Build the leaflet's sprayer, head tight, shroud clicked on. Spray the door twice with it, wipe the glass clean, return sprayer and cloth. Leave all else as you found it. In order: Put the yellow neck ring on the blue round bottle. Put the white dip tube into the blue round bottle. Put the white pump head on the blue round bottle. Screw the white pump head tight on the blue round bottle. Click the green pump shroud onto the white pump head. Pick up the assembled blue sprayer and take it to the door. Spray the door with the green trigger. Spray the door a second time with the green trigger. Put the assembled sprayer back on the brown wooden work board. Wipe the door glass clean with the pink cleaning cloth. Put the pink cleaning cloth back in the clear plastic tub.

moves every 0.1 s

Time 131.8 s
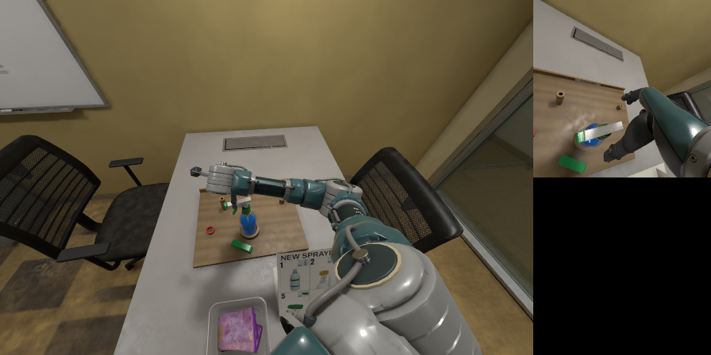C547 R476642356501600503536497593096t515488623i524606624m506607626r490540566l479539560e548606321 E461547

hold
hold
hold
hold
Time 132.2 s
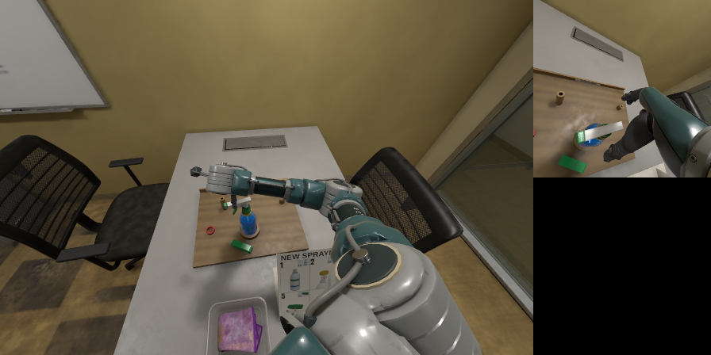C547 R476642356501600503536497593096t515488623i524606624m506607626r490540566l479539560e548606321 E461547

hold
hold
hold
hold
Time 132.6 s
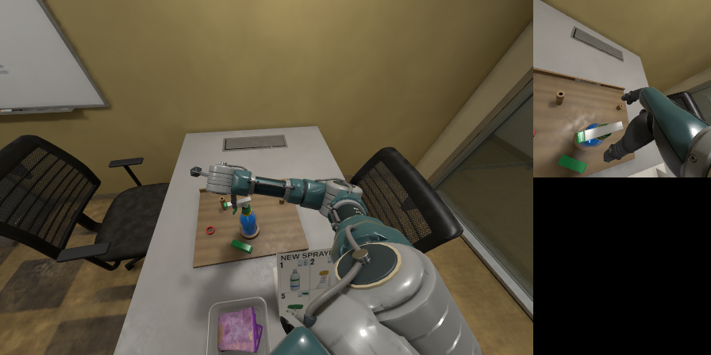C547 R476642356501600503536497593096t515488623i524606624m506607626r490540566l479539560e548606321 E461547

hold
hold
hold
hold
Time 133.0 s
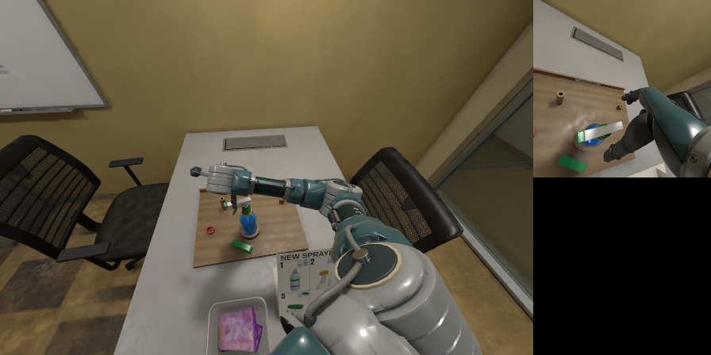C547 R476642356501600503536497593096t515488623i524606624m506607626r490540566l479539560e548606321 E461547

hold
hold
hold
hold
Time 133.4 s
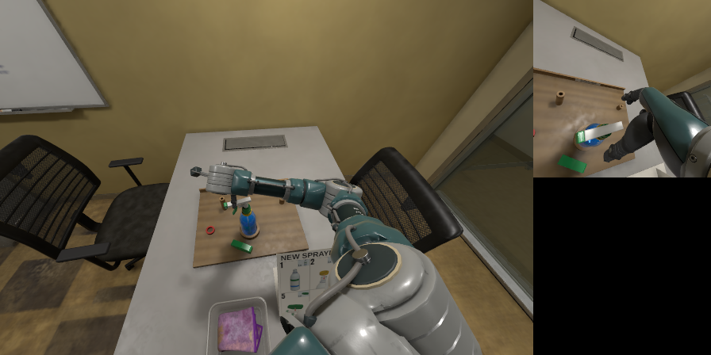C547 R476642356501600503536497593096t515488623i524606624m506607626r490540566l479539560e548606321 E461547

hold
hold
R498499489501500500500t500510502i500493501m500495500
R496500478502500500500t500515502i500487501m500490500
